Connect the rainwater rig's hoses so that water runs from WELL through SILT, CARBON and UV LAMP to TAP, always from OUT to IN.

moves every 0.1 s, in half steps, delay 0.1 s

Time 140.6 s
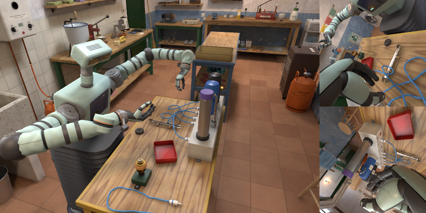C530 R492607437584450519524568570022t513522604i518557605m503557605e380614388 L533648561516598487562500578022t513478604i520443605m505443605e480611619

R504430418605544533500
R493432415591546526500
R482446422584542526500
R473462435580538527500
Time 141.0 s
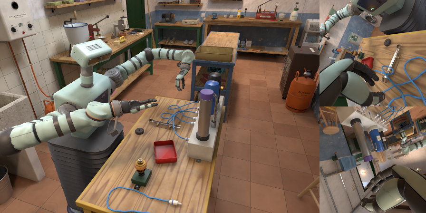C530 R492595418590480462541515590022t513522604i518557605m503557605e374609391 L533648561516598487562500578022t513478604i520443605m505443605e480611619

R467480443577538528500
R461500444571538532500
R456520440563538538500
R447536438554536543500
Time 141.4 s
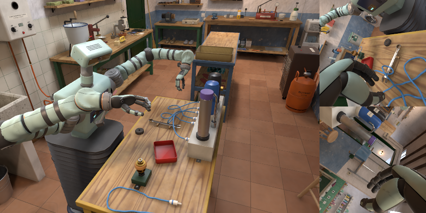C530 R484596403574529440566485574022t513522604i518557605m503557605e369605394 L533648561516598487562500578022t513478604i520443605m505443605e480611619

R439544445547534543500
R434544458545528543500
R432538473544522539500e482494511
R432528488541516536500e484498509
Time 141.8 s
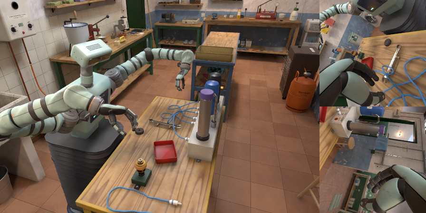C530 R470607394545569444584488553022t513522604i518557605m503557605e363601398 L533648561516598487562500578022t513478604i520443605m505443605e480611619

R435520498536510531500e486498508
R439514505533506528500e488498508
R444508509529502523500e490498507
R453504511526500518500e491500505
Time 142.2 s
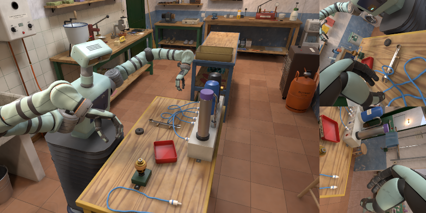C530 R457612394525589462589494546022t513522604i518557605m503557605e358601401 L533648561516598487562500578022t513478604i520443605m505443605e480611619

R460500511521498515500
R466498512518498512500
R474498510513498509500
R481498507508498506500
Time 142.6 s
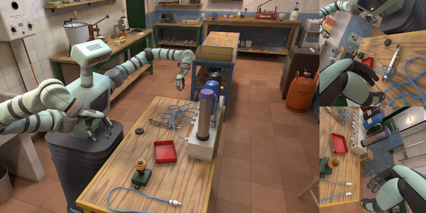C530 R449612396517595474588496547022t513522604i518557605m503557605e356600402 L533648561516598487562500578022t513478604i520443605m505443605e480611619

R489498505505500505500
hold
hold
hold
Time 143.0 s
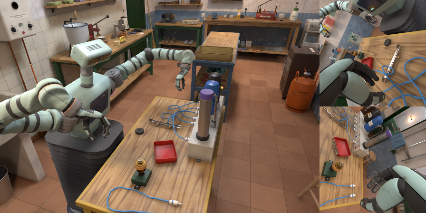C530 R448612397515596477588497547022t513522604i518557605m503557605e356600403 L533648561516598487562500578022t513478604i520443605m505443605e480611619

Rt500499500i500502500
Rt500493502i500510502m500505501
Rt500481502i501521502m501516502
Rt500473500i502525500m502526501
Rt500475497i502523497m502527499
hold
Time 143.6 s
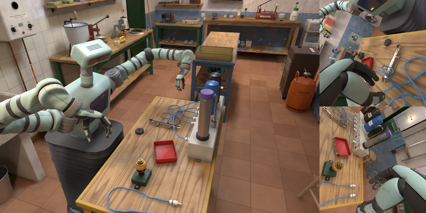C530 R448612397515596476588497546063t513502606i519579607m504576607e356600403 L533648561516598487562500578022t513478604i520443605m505443605e480611619

hold
hold
hold
Rt500499500
Rt500503501i500499500m500499500
